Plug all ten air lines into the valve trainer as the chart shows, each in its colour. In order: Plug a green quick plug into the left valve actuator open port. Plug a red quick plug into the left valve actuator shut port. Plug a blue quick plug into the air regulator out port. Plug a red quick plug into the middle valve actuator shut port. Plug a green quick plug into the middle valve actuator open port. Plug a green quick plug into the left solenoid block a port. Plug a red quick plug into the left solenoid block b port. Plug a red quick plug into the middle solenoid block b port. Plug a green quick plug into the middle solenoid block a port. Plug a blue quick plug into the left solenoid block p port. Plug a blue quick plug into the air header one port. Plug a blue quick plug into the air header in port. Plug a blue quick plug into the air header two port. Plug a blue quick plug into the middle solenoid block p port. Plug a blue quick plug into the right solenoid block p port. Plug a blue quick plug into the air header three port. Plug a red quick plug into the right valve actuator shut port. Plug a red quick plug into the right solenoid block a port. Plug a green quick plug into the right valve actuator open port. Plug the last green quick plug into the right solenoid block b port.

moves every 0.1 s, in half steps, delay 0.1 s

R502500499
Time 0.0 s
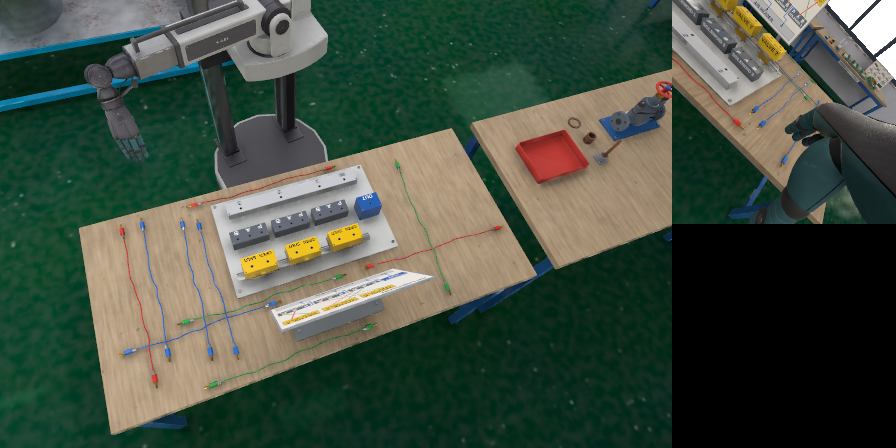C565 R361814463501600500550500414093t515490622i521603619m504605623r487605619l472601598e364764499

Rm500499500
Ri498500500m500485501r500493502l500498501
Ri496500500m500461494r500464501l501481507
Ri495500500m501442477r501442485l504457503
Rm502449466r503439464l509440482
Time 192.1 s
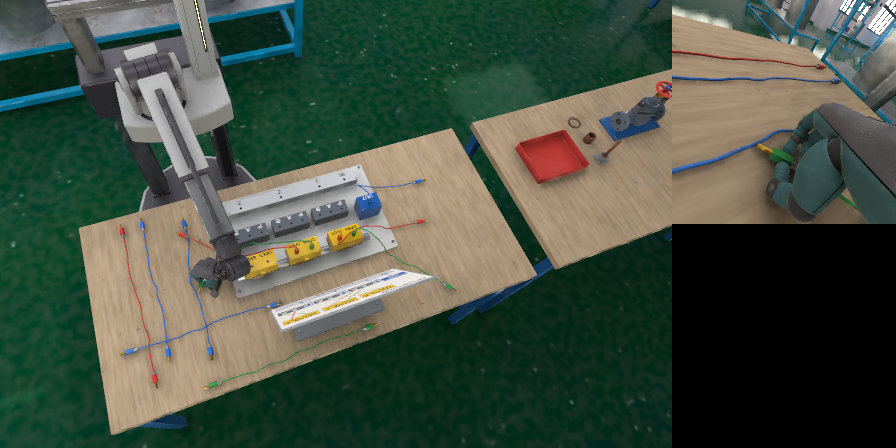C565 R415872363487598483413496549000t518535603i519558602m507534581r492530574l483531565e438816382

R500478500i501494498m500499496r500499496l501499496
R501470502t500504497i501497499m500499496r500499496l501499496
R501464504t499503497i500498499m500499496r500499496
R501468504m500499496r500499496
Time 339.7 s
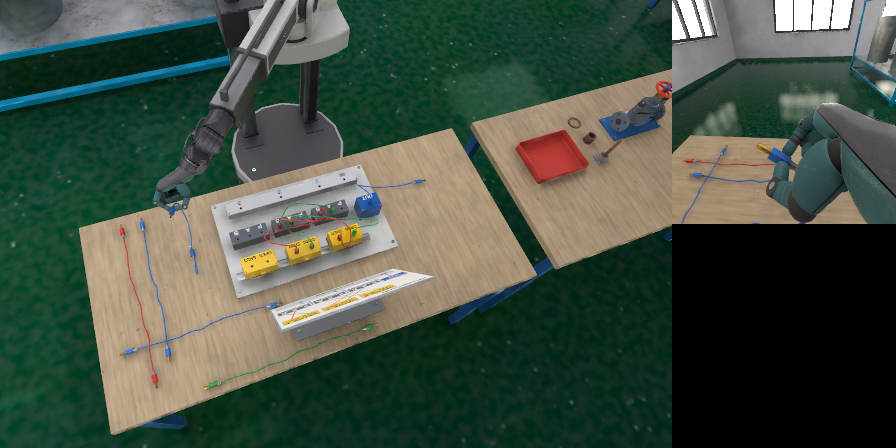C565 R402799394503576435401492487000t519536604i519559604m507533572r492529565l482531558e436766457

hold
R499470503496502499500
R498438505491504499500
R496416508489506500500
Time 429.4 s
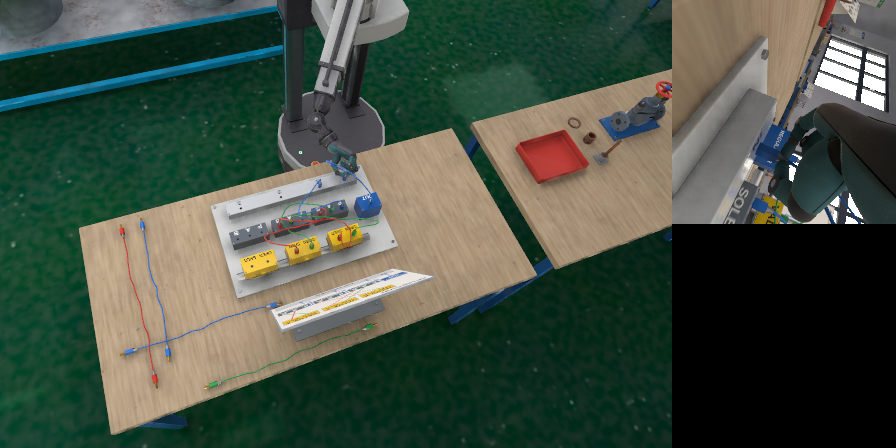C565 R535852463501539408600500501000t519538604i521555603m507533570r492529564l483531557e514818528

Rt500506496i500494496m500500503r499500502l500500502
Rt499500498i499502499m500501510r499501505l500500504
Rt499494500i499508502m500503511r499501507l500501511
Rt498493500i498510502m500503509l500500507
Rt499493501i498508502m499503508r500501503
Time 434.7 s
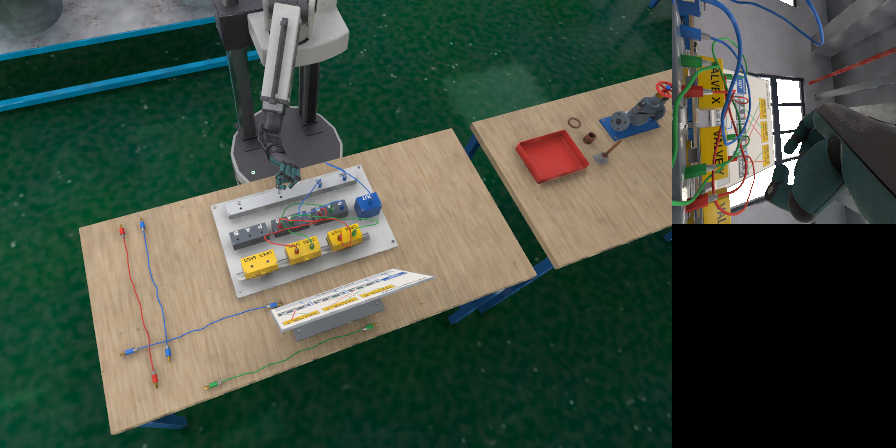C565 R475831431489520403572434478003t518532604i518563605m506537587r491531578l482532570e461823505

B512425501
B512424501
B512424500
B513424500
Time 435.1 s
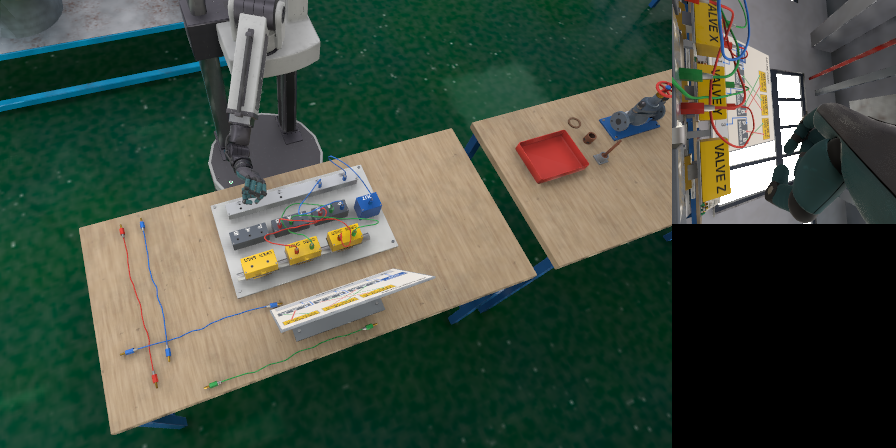C565 R447831415489520403572434478003t518532604i518563605m506537587r491531578l482532570e434823489

B513424500
B512424500
B512425500
B512426501
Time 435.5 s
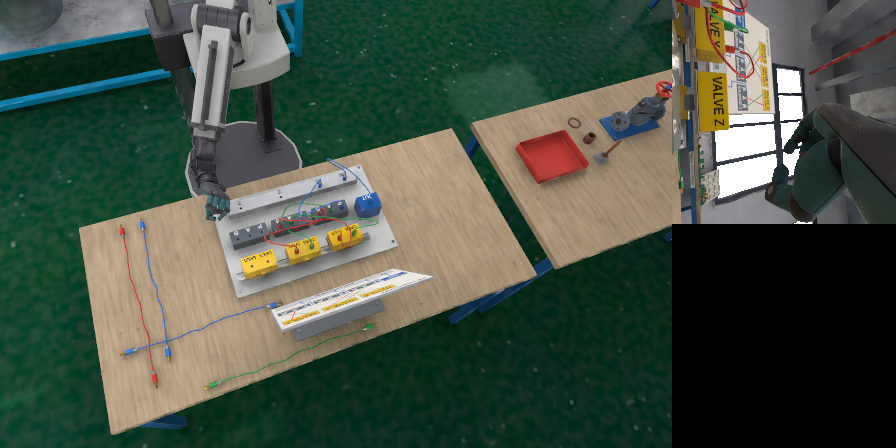C565 R420831399489520403572434478003t518532604i518563605m506537587r491531578l482532570e406823473

B512427501
B511429500
B511432500
B511435500
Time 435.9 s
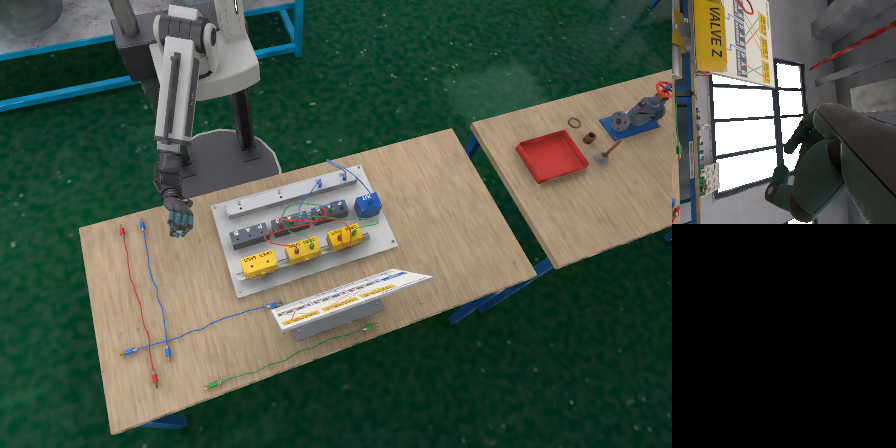C565 R394831383490520403572434478003t518532604i518563605m506537587r491531578l482532570e380823458

B510438500
B510441500
B509444501
B508448500
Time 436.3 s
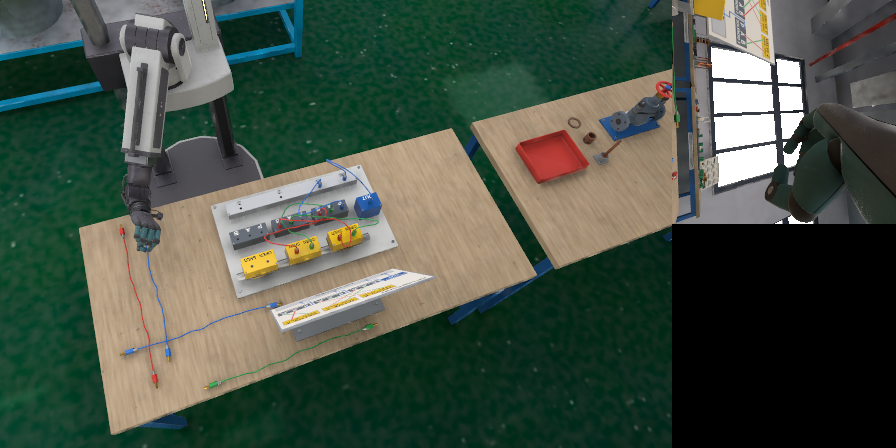C565 R372832370490520403572434478003t518532604i518563605m506537587r491531578l482532570e358823445

B508452500
B507457500
B506462500
B506466500
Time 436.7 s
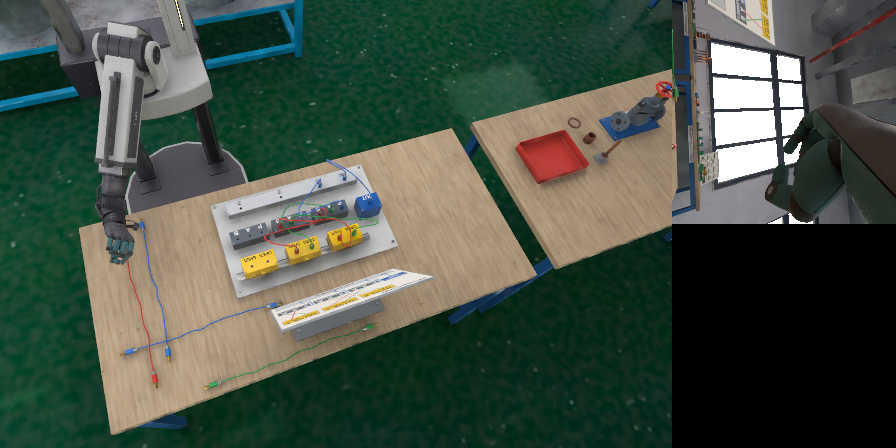C565 R356832361490521403572434478003t518532604i518563605m506537587r491531578l482532570e342823435

B505471500
B504476500
B503482500
B502487500
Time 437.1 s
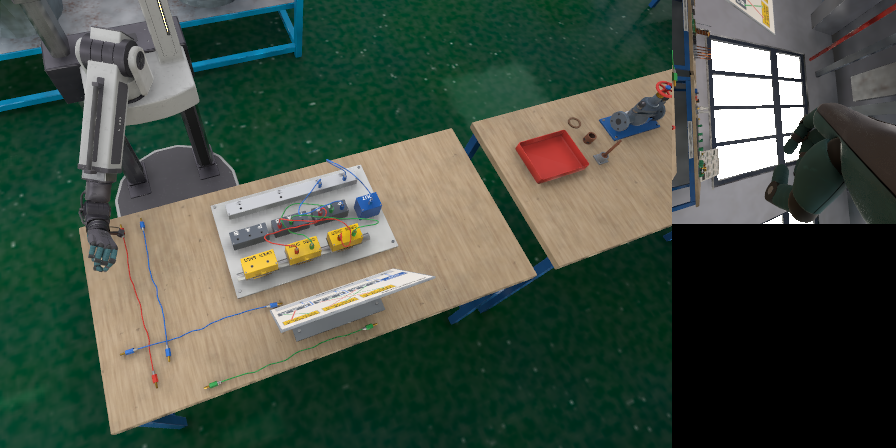C565 R346832355490520403572434478003t518532604i518563605m506537587r491531578l482532570e333823430

B501492500
hold
hold
hold
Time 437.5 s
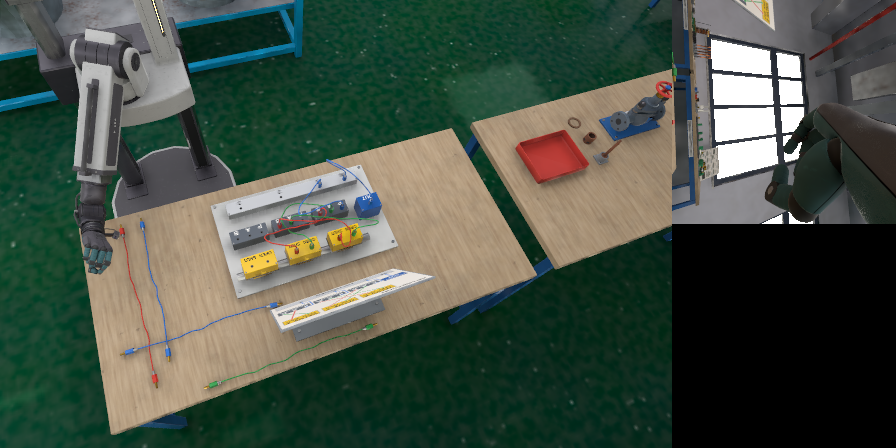C565 R345831354490520403572434478003t518532604i518563605m506537587r491531578l482532570e331823429

hold
hold
R507492495497508486500
R514484493494514472500
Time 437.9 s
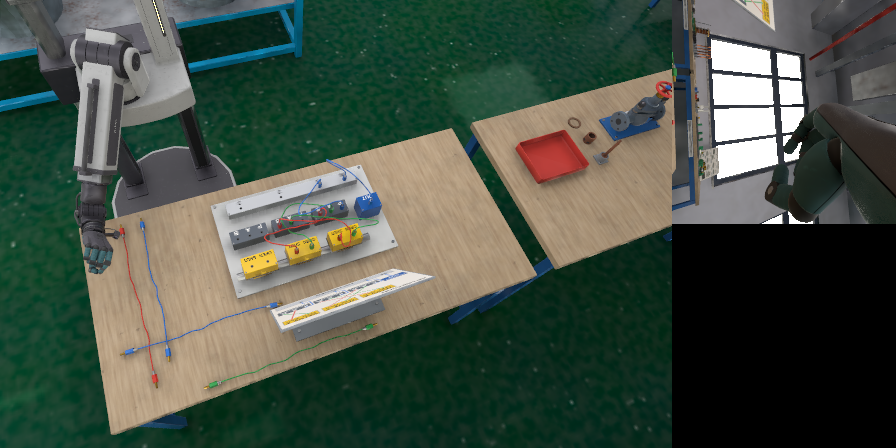C565 R345831354488520403569431478003t518532604i518563605m506537587r491531578l482532570e332823429

R522480490493520462500
R524478489493522458500
R522478490495522457500
R522478490497524456500
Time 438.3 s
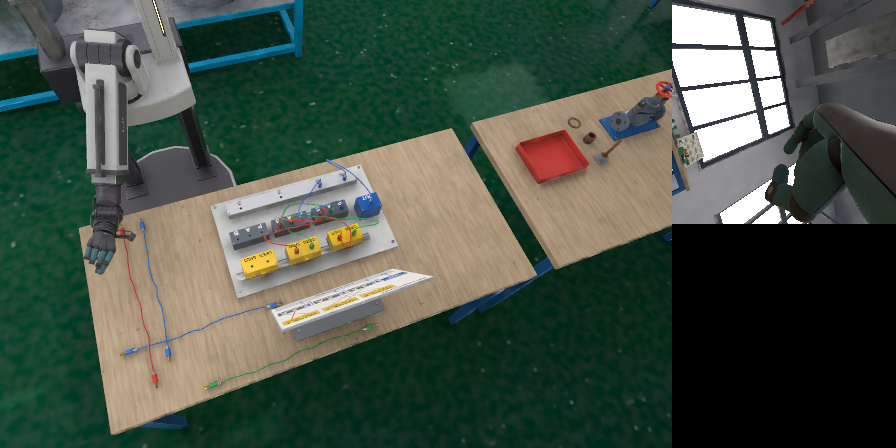C565 R349826352480520404543414473003t518532604i518563605m506537587r491531578l482532570e344824428

R524480489499524456500
R524482489500524458500
R524484485502524457500
R524486483503522456500
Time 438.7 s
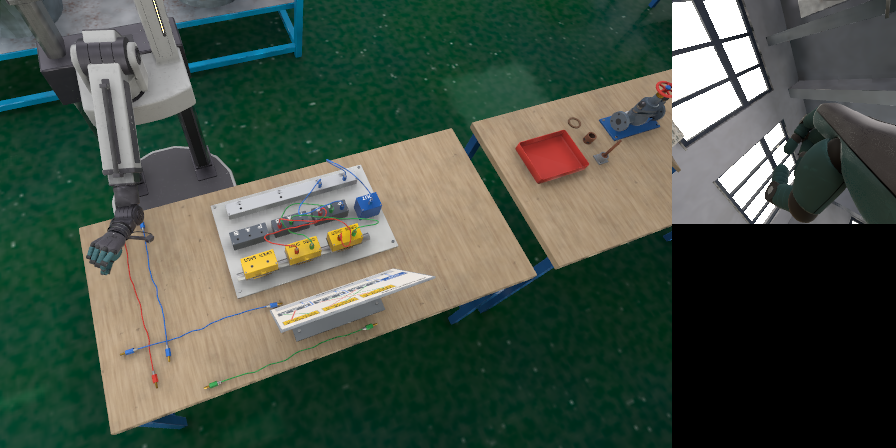C565 R354822350472528408508405469003t518532604i518563605m506537587r491531578l482532570e359821426

R523488481505522456500
R523490481505522456500
R525492480508520457500
R525494480510518456500
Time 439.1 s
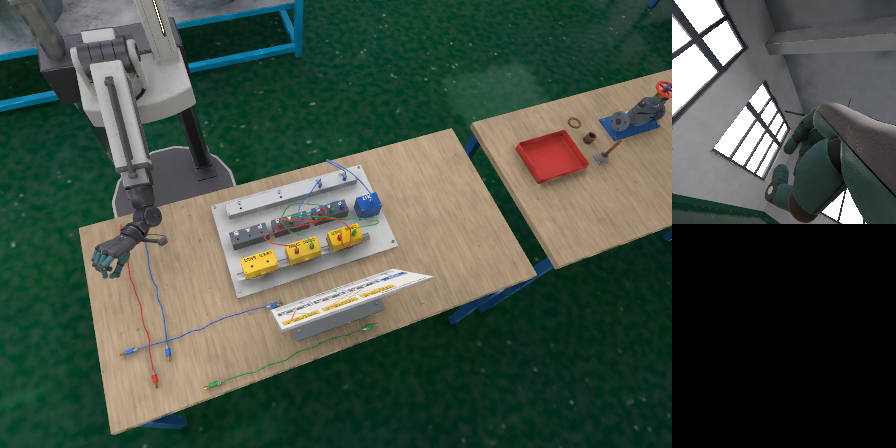C565 R359821347469541414473410467003t518532604i518564605m506537587r491531578l482532570e372814422

R524494479512518455500
R522496477513518455500
R522500477513516455500
R522502477514516457500
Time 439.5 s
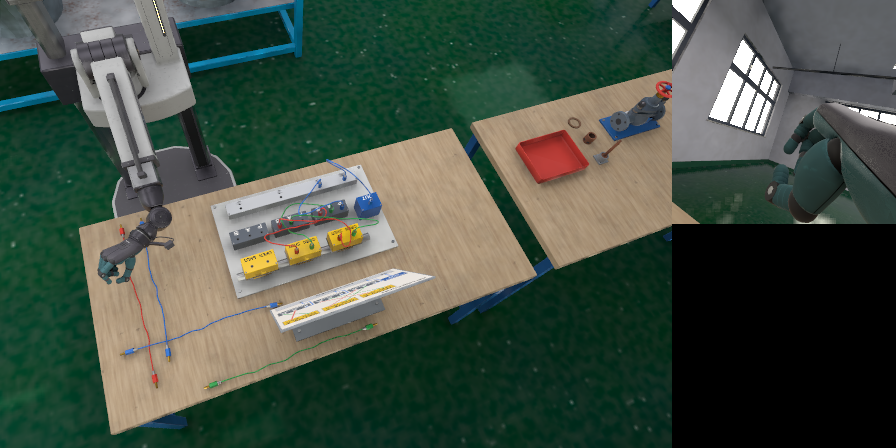C565 R364821343475557422441427465003t518532604i518564605m506537587r491531578l482532570e381805415

R522504477516514456500
R523506475518512455500
R522508473518512455500
R526510472518512455500
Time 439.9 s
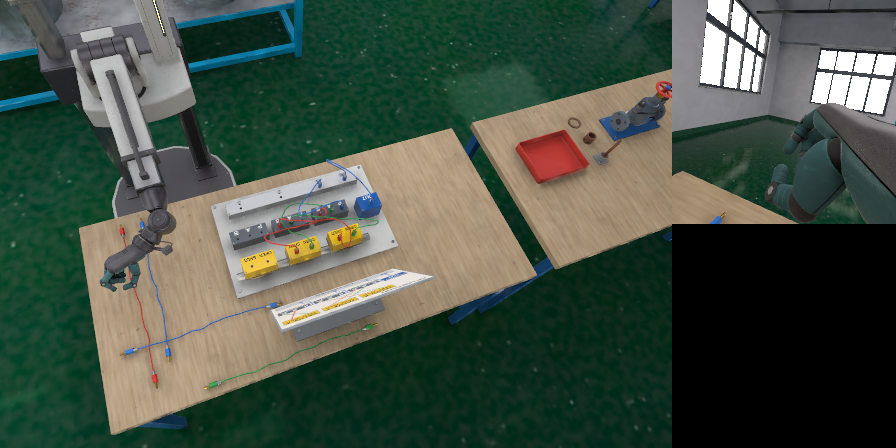C565 R369822338489571431418454466003t518532604i518564605m506537587r491531578l482532570e386795407

R527516469520510455500
R530522466522508456500
R536536459523508458500
R544552450523506462500
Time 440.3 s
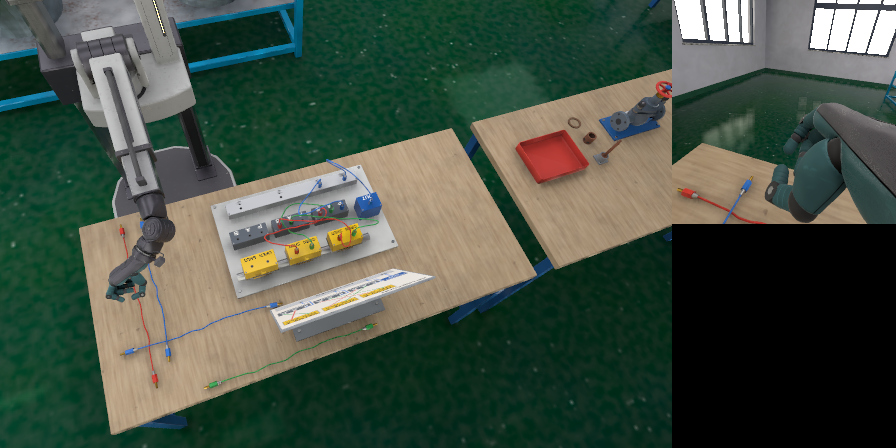C565 R377828331509581442406487468003t518532604i518564605m506537587r491531578l482532570e389788395

R548574444519502476500
R550588444516498492500
R546598451515496501500
R536598459513496502500
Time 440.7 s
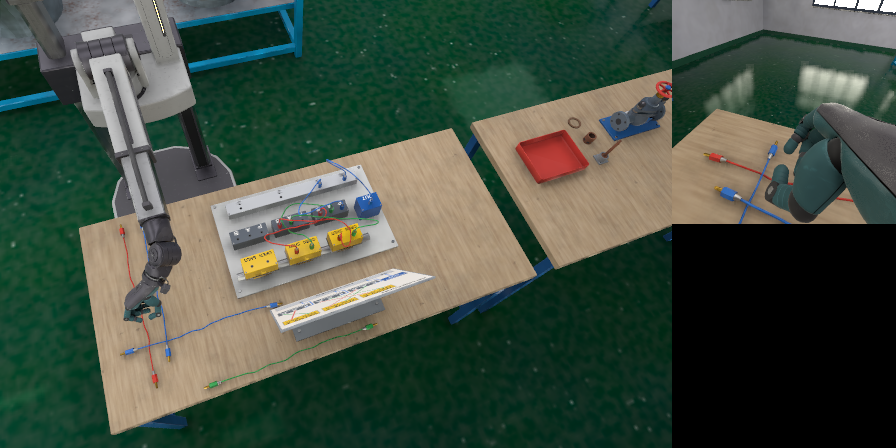C565 R387846321517586452405500467003t518532604i518564605m506537587r491531578l482532570e396799379

R524586472510498503500
R515572482508498504500
R507556491506500504500
R502542495505500502500
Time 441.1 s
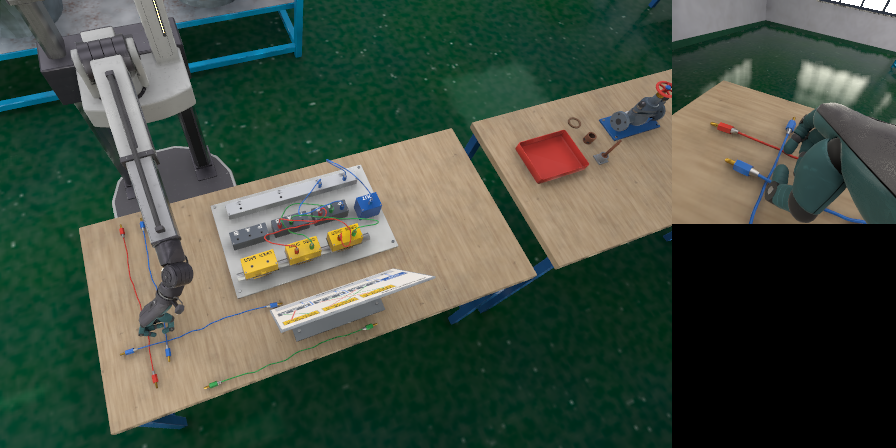C565 R391862316515589457406500467003t518532604i518564605m506537587r491531578l482532570e400811372

R501524497
hold
hold
hold
hold
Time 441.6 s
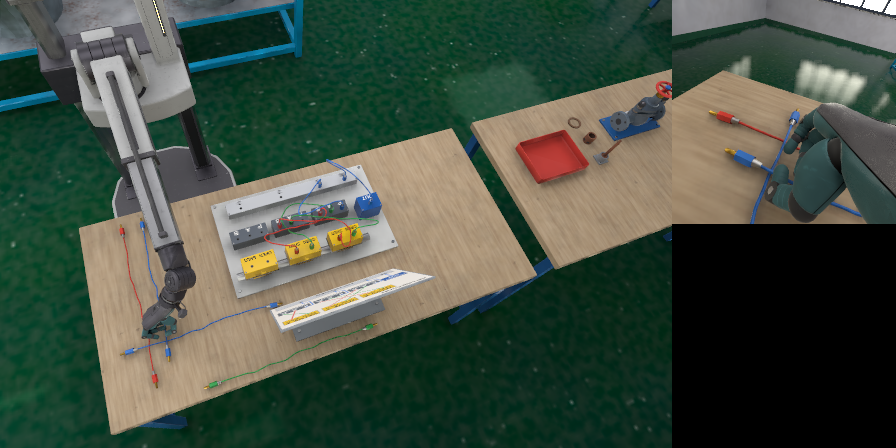C565 R391865316515590459406500466003t518532604i518564605m506537587r491531578l482532570e400814372

R497500499
R496500499
hold
hold
hold
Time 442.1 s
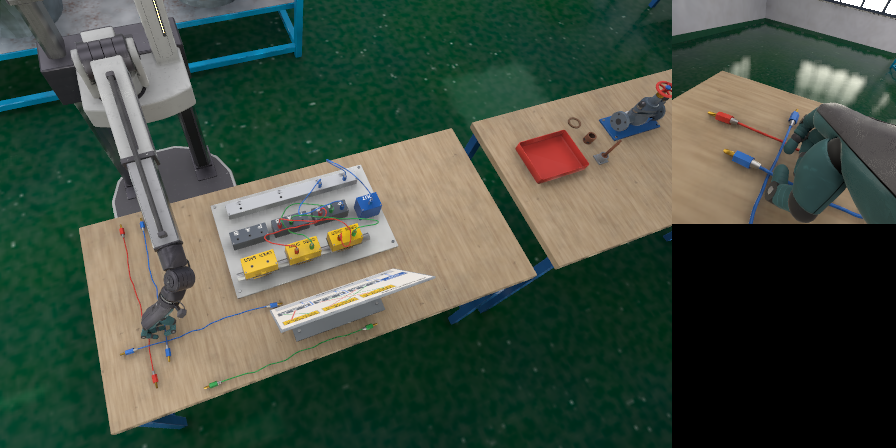C565 R391865316515590459406500466003t518532604i518564605m506537587r491531578l482532570e400814372

R508504482500504500500
R517510464500506500500
R520518461500506500500
R513524472500506500500
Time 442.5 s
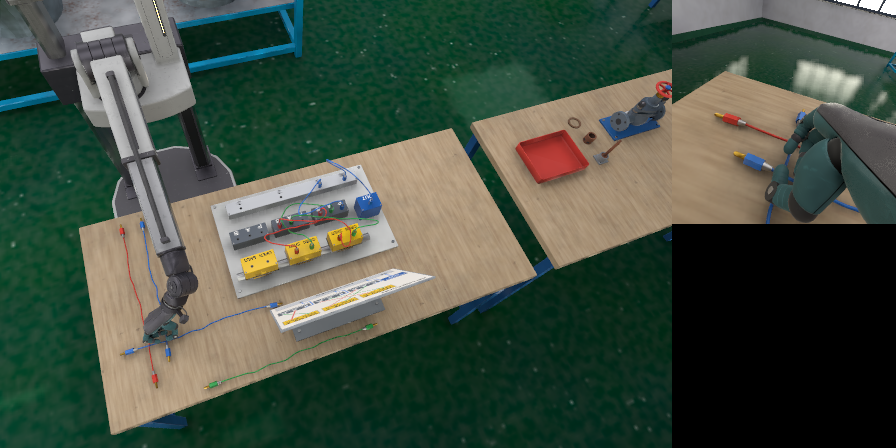C565 R393867311513590458405500470003t518532604i518564605m506537587r491531578l482532570e404816366

R507526485
R504522492
R502518495
R501514496
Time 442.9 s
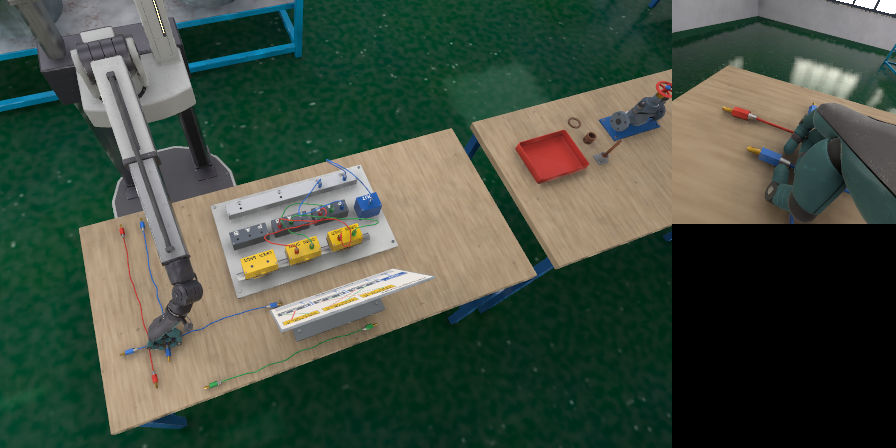C565 R395872309512590458404500471003t518532604i518564605m506537587r491531578l482532570e406820363

R499510498
hold
hold
Rt499504500i500497500
Rt499505500i500495499
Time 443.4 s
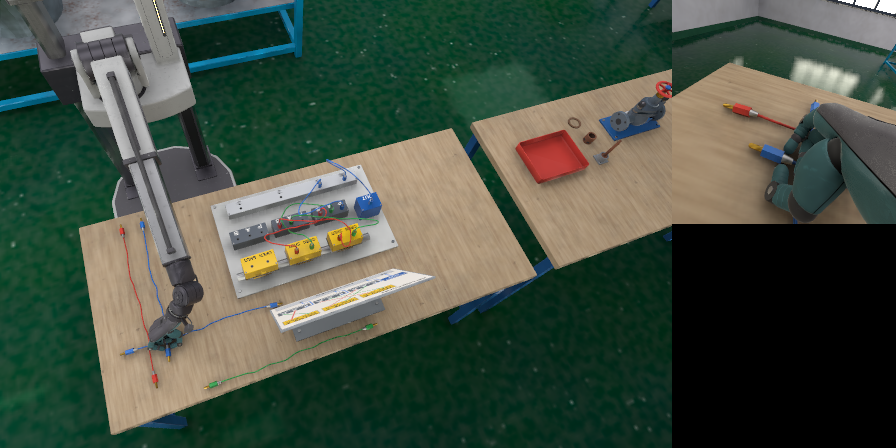C565 R395873309513590458404500471003t518532604i518563605m506537587r491531578l482532570e406821363

hold
Ri501495499
Rt500498500i501495499
Rt500499499i500498499m500500499r500500499
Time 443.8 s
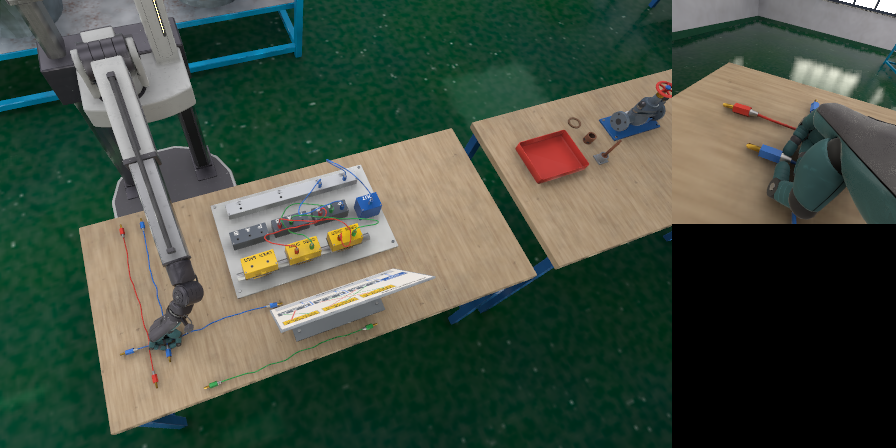C565 R395873309513590458404500471000t518536604i519558604m506537587r491531578l482532570e406821363

Rt500503497i500496497m500498496r500499496l501500497
Rt500507496i501495496l502499496
R499496498t500504498i500498499m500498496r500499496
R499490498t500504498i501497499m500498496r500499496l502499496
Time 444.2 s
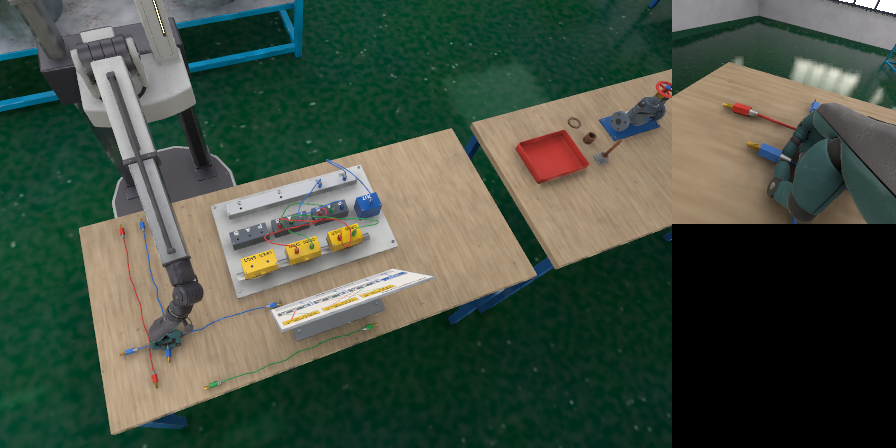C565 R395873309513590458404500471000t518536603i519557603m506535584r491531576l483531567e406821363

R498482501m500498496r500499496l501499496
R498478501m500499496r500499496l501499496
R499470503m500499496r500499496l501500497
R497464503m500499496r500499496
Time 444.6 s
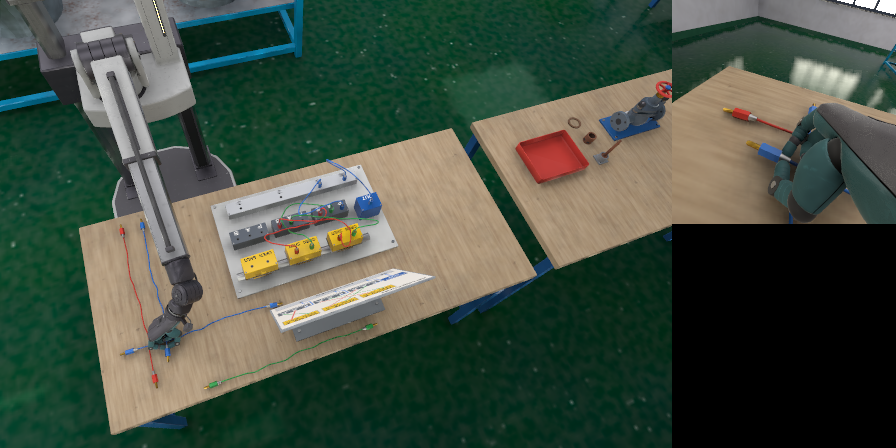C565 R394869309513590458404500471000t518537604i520557603m506533579r492529572l483530562e405817363

R498468505m500499496r500499496l500501498
R499484503
Ri500497499m500500497r500500497
hold
